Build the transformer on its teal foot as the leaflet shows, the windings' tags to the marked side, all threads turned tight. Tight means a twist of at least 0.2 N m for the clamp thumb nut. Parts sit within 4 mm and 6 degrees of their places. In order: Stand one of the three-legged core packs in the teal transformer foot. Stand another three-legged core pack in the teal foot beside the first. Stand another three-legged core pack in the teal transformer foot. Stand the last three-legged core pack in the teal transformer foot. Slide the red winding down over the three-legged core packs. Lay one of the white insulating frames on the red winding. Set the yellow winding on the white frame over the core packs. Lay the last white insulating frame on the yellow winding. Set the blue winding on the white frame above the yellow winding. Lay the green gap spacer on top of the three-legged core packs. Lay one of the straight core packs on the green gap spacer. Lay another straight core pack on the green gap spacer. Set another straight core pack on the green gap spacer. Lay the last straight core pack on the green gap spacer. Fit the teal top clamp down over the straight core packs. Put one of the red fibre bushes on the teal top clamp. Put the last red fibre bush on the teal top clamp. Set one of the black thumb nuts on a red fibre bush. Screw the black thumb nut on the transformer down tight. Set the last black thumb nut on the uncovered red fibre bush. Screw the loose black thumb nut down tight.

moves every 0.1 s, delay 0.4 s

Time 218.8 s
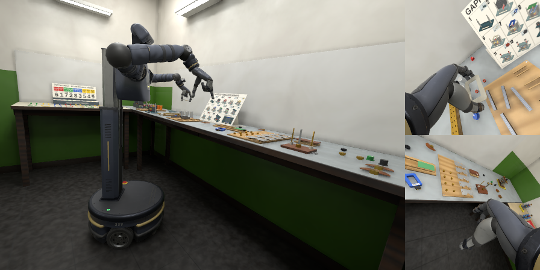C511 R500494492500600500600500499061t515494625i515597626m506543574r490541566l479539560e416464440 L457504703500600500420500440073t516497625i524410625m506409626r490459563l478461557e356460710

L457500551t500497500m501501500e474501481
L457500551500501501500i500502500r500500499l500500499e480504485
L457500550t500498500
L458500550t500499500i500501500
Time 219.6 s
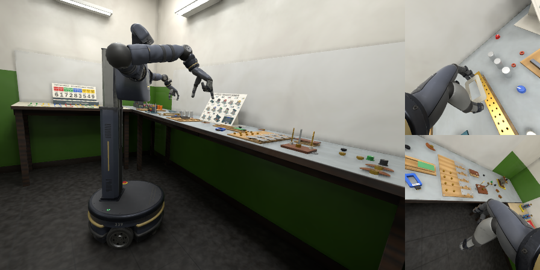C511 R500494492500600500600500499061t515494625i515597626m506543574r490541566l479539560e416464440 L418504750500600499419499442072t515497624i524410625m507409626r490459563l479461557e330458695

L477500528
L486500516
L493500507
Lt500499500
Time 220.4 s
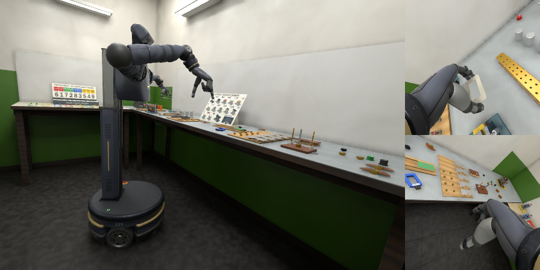C511 R500494492500600500600500499061t515494625i515597626m506543574r490541566l479539560e416464440 L398504774500600499418499443073t515497624i524410625m507410626r490459564l478461558e333462697

R500500501 L499499500 B500500538
L498500501 B500500552
B500500555
B500500547
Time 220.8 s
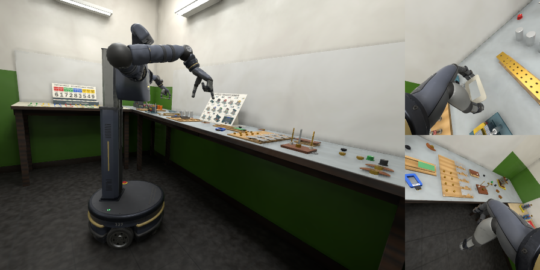C511 R502494495500600500600500501061t515494625i515597626m506543574r490541566l479539560e418464441 L395504774500600499419499441073t515497624i524410625m507410626r490459564l478461558e330462696

B500500531
hold
R501500498 L502499499
hold
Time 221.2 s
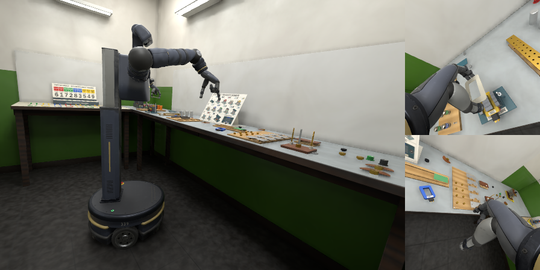C511 R513494517500600500598500518061t515494625i515597626m506543574r490541566l479539560e439464450 L361504775500600499430499428073t515497624i524410625m507410626r490459564l478461558e312462688

hold
R499500500
hold
hold
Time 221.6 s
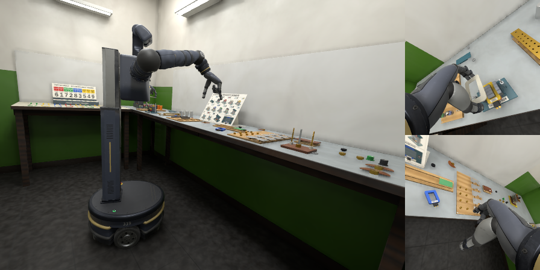C511 R514494518500600500598500519061t515494625i515597626m506543574r490541566l479539560e441464451 L360504774500600499431499428073t515497624i524410625m507410626r490459564l478461558e310462687

hold
L502505500500500499500
L504512501
L504525501501500499500
L502536501501500499500
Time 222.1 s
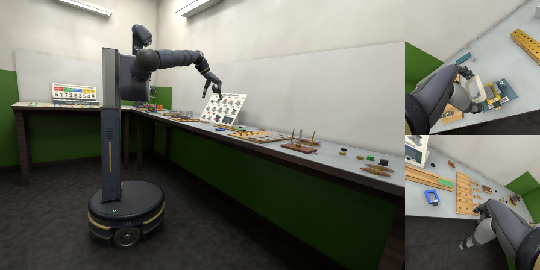C511 R514494518500600500598500518061t515494625i515597626m506543574r490541566l479539560e441464451 L360504774500600499431499428073t515497624i524410625m507410626r490459564l478461558e310462687

L501541500
L501540500
L500530499
L500519499
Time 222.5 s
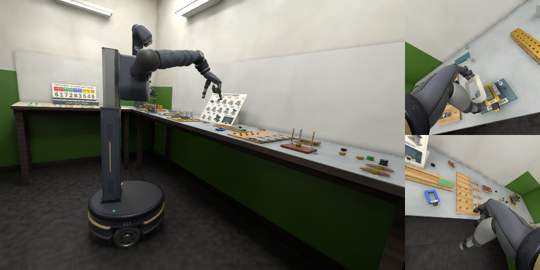C511 R514494518500600500598500518061t515494625i515597626m506543574r490541566l479539560e441464451 L362512775501600500431501428073t515497624i524410625m507410626r490459564l478461558e310465687

hold
L500502500
hold
hold
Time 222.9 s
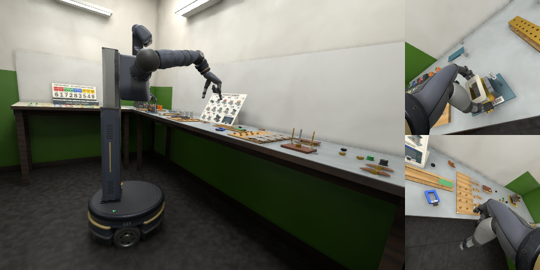C511 R514494518500600500598500519061t515494625i515597626m506543574r490541566l479539560e441464451 L362528775502600500431501428073t515497624i524410625m507410626r490459564l478461558e310468687

hold
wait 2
L501501500503500499500
L502502501506500497500
L502504501507500497500
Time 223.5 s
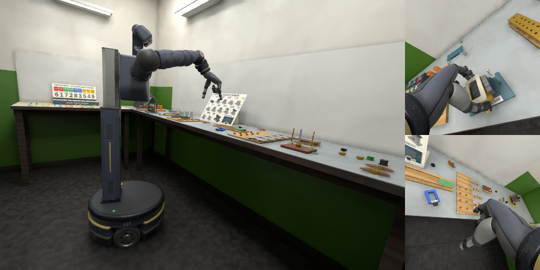C511 R514494518500600500598500519061t515494625i515597626m506543574r490541566l479539560e441464451 L362528775502600500431501428073t515497624i524410625m507410626r490459564l478461558e310468688

L501505502506499497500
L501507501504500498500
L500507500
L500505500
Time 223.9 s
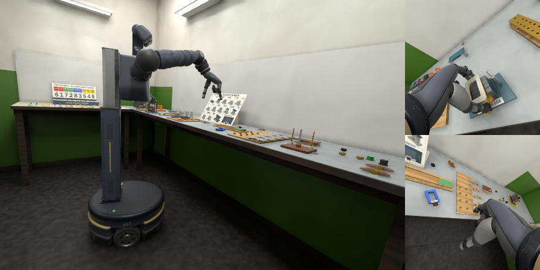C511 R514494518500600500598500518061t515494625i515597626m506543574r490541566l479539560e441464451 L362529775505600507431508428073t515497624i524410625m507410626r490459564l478461558e309470686

hold
hold
hold
L499499500
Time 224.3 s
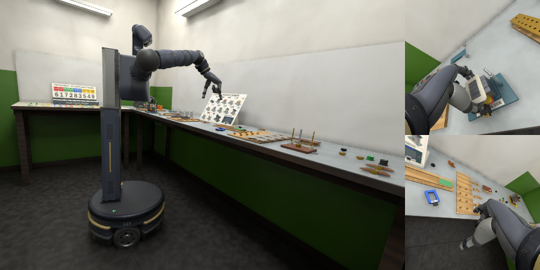C511 R514494518500600500598500519061t515494625i515597626m506543574r490541566l479539560e441464451 L363531776506599510431512429073t515498624i524410625m507410626r490459564l478461558e308472685

L499496500
hold
hold
hold
hold
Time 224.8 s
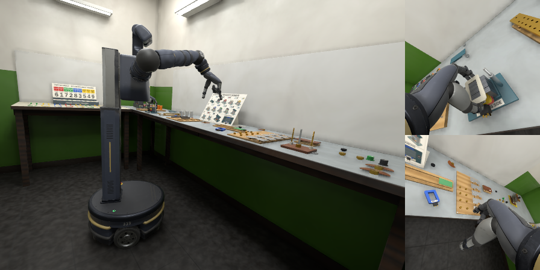C511 R514494518500600500598500519061t515494625i515597626m506543574r490541566l479539560e441464451 L363531776506599510431512429073t515497624i524410625m507410626r490459564l478461558e308472685

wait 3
L500500500500499500500
L500501500
L500504500
L500505501
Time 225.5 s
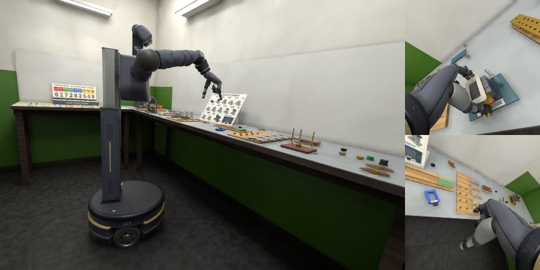C511 R514494518500600500598500518061t515494625i515597626m506543574r490541566l479539560e441464451 L363530776506599510431512429073t515497624i524410625m507410626r490459564l478461558e308472684

hold
L500502500
Li500502500
hold
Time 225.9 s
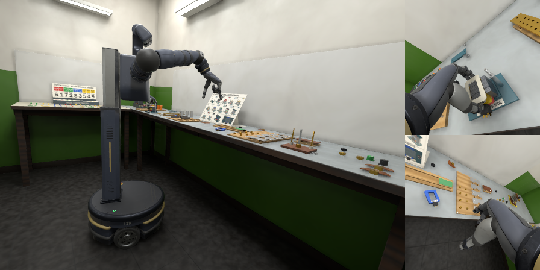C511 R514494518500600500598500519061t515494625i515597626m506543574r490541566l479539560e441464451 L363531776506599510432512428073t515498624i524410625m507410626r490459564l478461558e308472685

L500502501500500501500
L500502501499500502500
L501503501498500502500
L501504501497500503500
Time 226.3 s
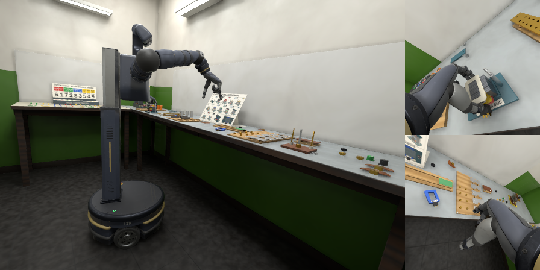C511 R514494518500600500598500519061t515494625i515597626m506543574r490541566l479539560e441464451 L363531776506599510432512428073t515498624i524411625m507410626r490459564l478461558e308472685

L501504500497500503500
L500503500t500499500i500501500
Lt501501500i500499500m500499500
Lt501502500i500497500m500497500
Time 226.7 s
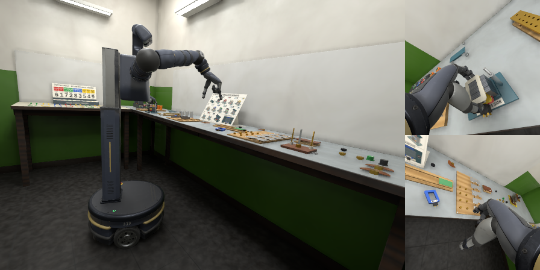C511 R514494518500600500598500518061t515494625i515597626m506543574r490541566l479539560e441464451 L363532776502600507431507428073t515498624i524411625m507410626r490459564l478461558e310470687

Lt500504500i500496500m500496500
Lt500505500i500495500m500495500
Lt500506500i500495500m500496500r500500501l500500501
Lt500505500
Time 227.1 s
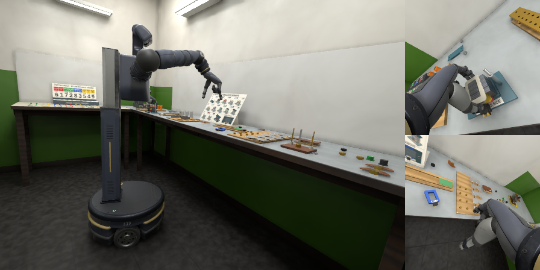C511 R514494518500600500598500518061t515494625i515597626m506543574r490541566l479539560e441464451 L363532776501600506431505427074t515498624i524410625m507409626r490459564l478461558e310469687

Lr500500501
Lt501502500
Lt501501500r500500501
hold
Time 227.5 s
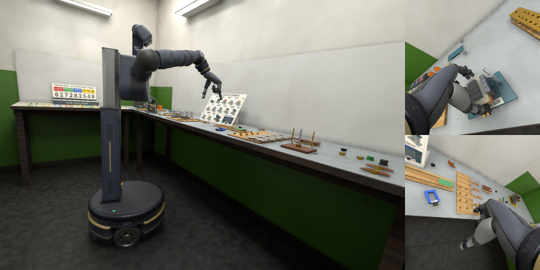C511 R514494518500600500598500518061t515494625i515597626m506543574r490541566l479539560e441464451 L363533776501600506431505427087t515505624i524404625m507404626r490459565l478461559e310469687

Lt501500500
L500501500500500500500
Lt501499500
Ll501500501
Rt500499500i501504499m500500504
Rt500497500i504506499m499504522 Lt501499501
Rt500495499i507508498m499527543
Rt500495498i507507498m500552544 Lt501498501
Rm501553527
Rm501539508 Lt501498500
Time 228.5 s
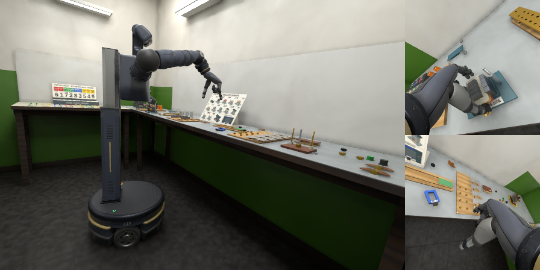C511 R514494518500600500598500519063t515493624i516599626m505543582r490541566l479539560e441464451 L363533776501600505431504427087t515505624i524404625m507404626r490459566l479461560e310469688

Rm501518500
hold
Rt500499500
hold
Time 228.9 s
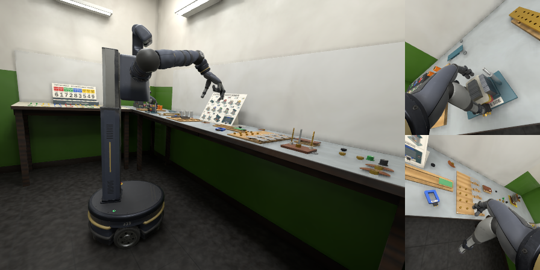C511 R514494518500600500598500519096t515488623i523606624m506599626r490541566l479539560e441464451 L363533776501600505431504427086t515504625i524404625m507404626r490459566l479461560e310469688

Lt501498500
Lt501497500
R501500503500498500500 L500496501
R503500507500496500500 L500489501
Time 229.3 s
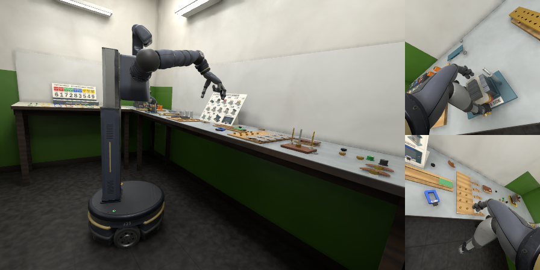C511 R514494518500600500598500519096t515487623i523606624m506606625r490541566l479539560e441464451 L363533776500600505431504427086t515504624i524404625m507404626r490459566l479461560e310469688

R507500515500491500500 L500477500t500498500
R511500524500486500500 L501462500t499501500
R516500534500480500500 L503449499
R520500543500474499500 L505441497500501500500
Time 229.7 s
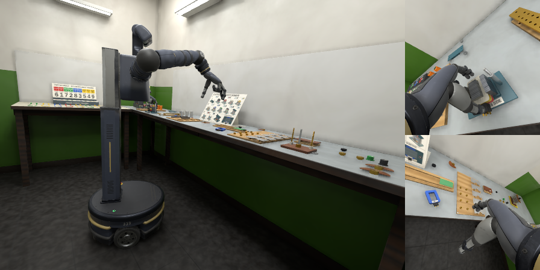C511 R514494519500600500598500521096t515488623i523606624m506606625r490541566l479539560e442464451 L363531776501600505431504427084t516502624i524404625m507404626r490459566l479461560e310469687

R523500550500470499500 L515444489499502500500
R524500553500468499500 L529455478499503500500e499489498
R524504552501468499500 L541471469499504500500e500491499
R523511549501470499500 L548485464499505500500
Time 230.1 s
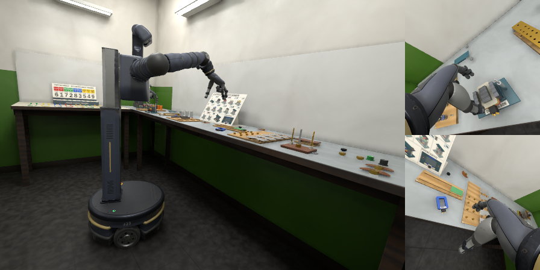C511 R522494535501600500585499553096t515488623i523606624m506606625r490541566l479539560e454467458 L364507775501600506431505428085t515503624i524404625m507404626r490459566l479461560e309463686

R518525539500476500500 L552495460498506500500
R512540527500484500500e513514520 L554498459498506500500
R506554514500491499500 L553500458499506500500
R503561505 L552499458499506500500e512499514
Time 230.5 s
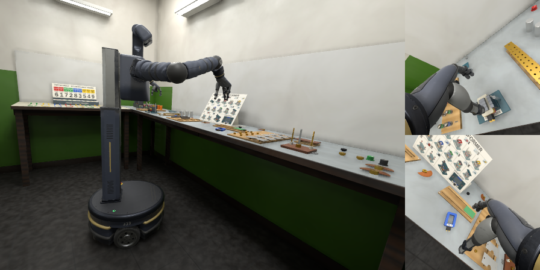C511 R532497557501600501553499585096t515488623i523606624m506606625r490541566l479539560e472473474 L382496761501600505426503432085t515503624i524404625m507403626r490459566l479461560e309458685

R501561500 L552499458499506500500
R500555500501500500500 L553500459499506500500
R500542500 L553501460498506500500
R500528500 L553500460498506500500
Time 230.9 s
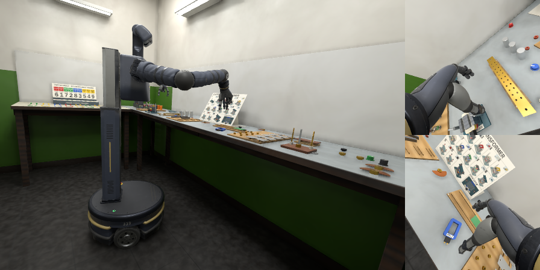C511 R535517563501600501542499591096t515488623i523606624m506606625r490541566l479539560e475480480 L402496745500600503421502438085t515503624i524404625m507403626r490459566l479461560e313455690

R500514500 L552500459499506500500
R500505500 L552500459499506500500
R500501499 L549500462499505500500
L544500466499505500500
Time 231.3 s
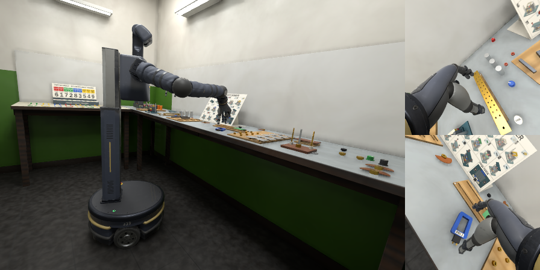C511 R535536563501600501542498591096t515488623i523606624m506606625r490541566l479539560e473487480 L427496725500600501416501446085t515503624i524404625m507403626r490459566l479461560e325456700

L534500474499504500500
L522499483
L511499491
hold
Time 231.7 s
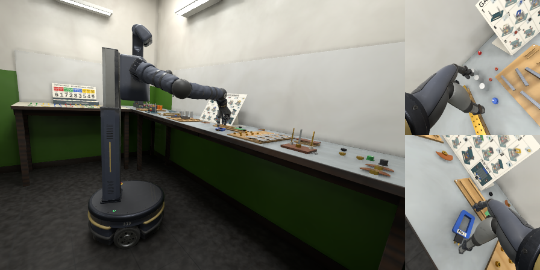C511 R535537563501600501542498591096t515488623i523606624m506606625r490541566l479539560e473488480 L445496710500600500412500452085t515503624i524404625m507403626r490459566l479461560e345462711

hold
R499501500
R499507501 L500500500500501500500
R498514502
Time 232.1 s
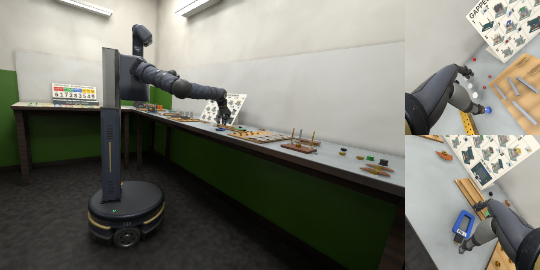C511 R535537563501600501542498591096t515488623i523606624m506606625r490541566l479539560e473488480 L451496706500600500411499454085t515503624i524404625m507403626r490459566l479461560e353464714

R498517502
R499517501
R499511500
hold
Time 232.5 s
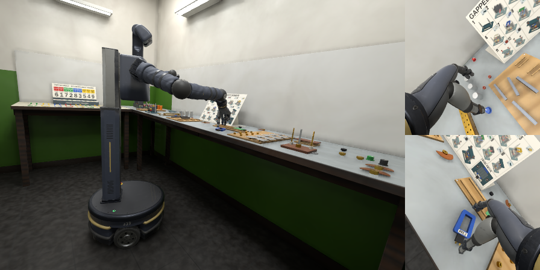C511 R534540563501600501542498591096t515488623i523606624m506606625r490541566l479539560e473489481 L451496706500600500411499454085t515503624i524404625m507403626r490459566l479461560e353464714

hold
Rt500504501i500492501m500496500
Rt500505501i500491501m500495500
Rt500504501i500492501m500495500
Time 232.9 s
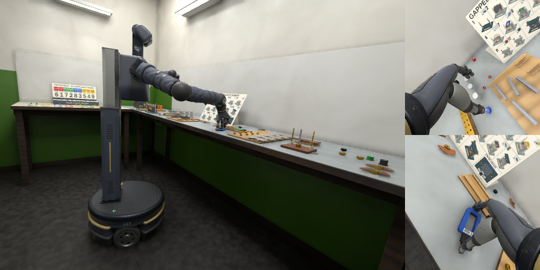C511 R534545563501600501542498591096t515488623i523606624m506606625r490541566l479539560e473491481 L451496706500600500411499454085t515503624i524404625m507403626r490459566l479461560e353464714

Rt500507500i500499500m500495500
Rt500502501m500495500
Rm500495500
Rt500507501i500495501m500498500r500500499
Rt500517502i500491501m500495500r500500497l500501498
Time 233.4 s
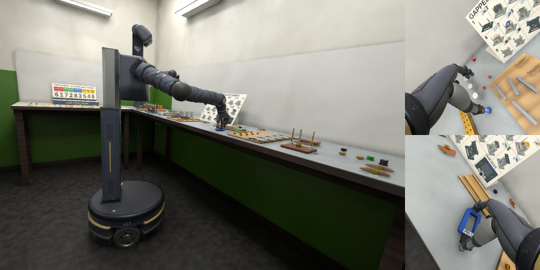C511 R534545563501600501542498591092t515492624i523598625m506600625r490541566l479539560e473491481 L451496706500600500411499454085t515503624i524404625m507403626r490459566l479461560e353464714

Rt500525502i500488501m500492500l501500497
Rt501524502i500487502m500490501r500500497l501500497
Ri499487502m500489500r500500497l501500497
hold
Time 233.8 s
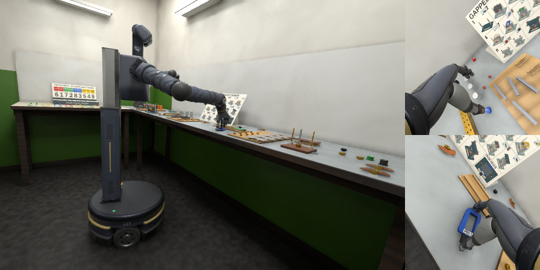C511 R534545563501600501542498591090t515494624i524598625m506599625r490541565l479539559e473491481 L451496706500600500411499454085t515503624i524404625m507403626r490459566l479461560e353464714

Rr500500497l500500498
Rr500500497l500500498
hold
R500499500r499501497l500501498
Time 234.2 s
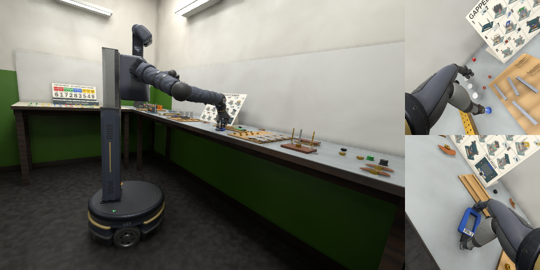C511 R534545563501600501542498591089t515495624i524598625m506598625r490540561l480539555e473491481 L451496706500600500411499454085t515503624i524404625m507403626r490459566l479461560e353464714

R500494500
R500488500
R500479500r500501499l500501499
R500469500e504486498
R500454500e505479497
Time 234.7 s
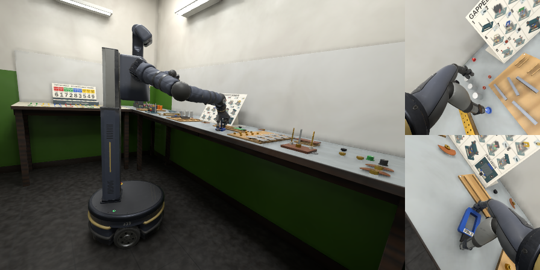C511 R534544563501600501542498591089t515495624i524598625m506598625r490541558l479540552e473491481 L451496706500600500411499454085t515503624i524404625m507403626r490459566l479461560e353464714

R500443499r500501499l500501499e505479498
R499436499e506480501
R498436498499501501500e506479502
R496441491499505501500e501477495
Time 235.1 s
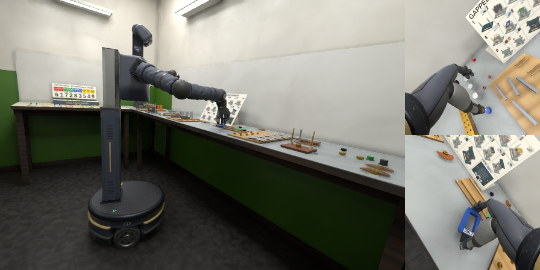C511 R534531563501600501542498591089t515495624i524598625m506598625r490542557l478541552e474485480 L451496706500600500411499454085t515503624i524404625m507403626r490459566l479461560e353464714

R492449483500510500500
R486464469500518500500
R482478457500525500500
R478491449500530501500
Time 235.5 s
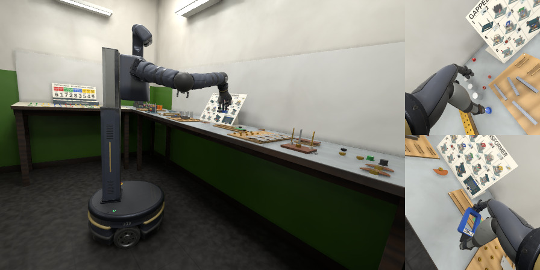C511 R534507562501600501544499590089t515495624i524598625m506598625r490543556l478542551e476476479 L451496706500600500411499454085t515503624i524404625m507403626r490459566l479461560e353464714

R477497447500532501500
R477500449500531501500
R479500452500529500500
R482500459500525500500
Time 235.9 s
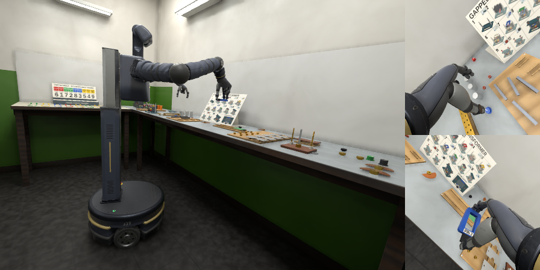C511 R527494548501600501568499573089t515495624i524598625m506598625r490543556l478542551e464470466 L451496706500600500411499454085t515503624i524404625m507403626r490459566l479461560e353464714

R486500467500520501500
R491500478500513501500
R495500487499508501500
hold
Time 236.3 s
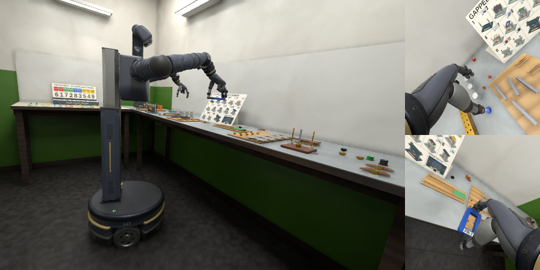C511 R518494526501600501593499536089t515495624i524598625m506598625r490543556l478542551e446466453 L451496706500600500411499454085t515503624i524404625m507403626r490459566l479461560e353464714

R499499499500501500500
R500499500500500500500
hold
hold
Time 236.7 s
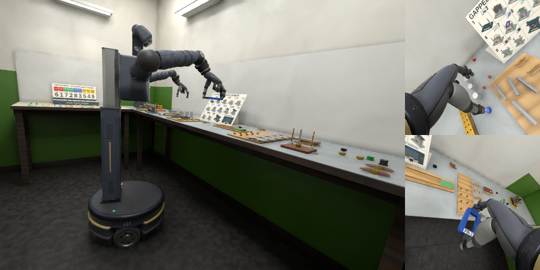C511 R514494518500600500598500519089t515495624i524598625m506598625r490543556l478542551e441464451 L451496706500600500411499454085t515503624i524404625m507403626r490459566l479461560e353464714

B501500495
B503500486
B506500474
R500500499 L501500499 B508500464
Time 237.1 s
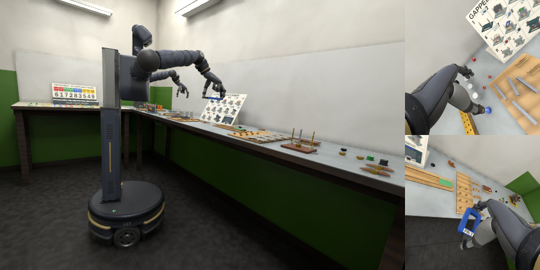C511 R514494518500600500598500519089t515495624i524598625m506598625r490543556l478542551e441464451 L451496706500600500411499454085t515503624i524404625m507403626r490459566l479461560e353464714

L502500498 B510500455
R500500499 B511499447
R499500499 B513499439
B514499433
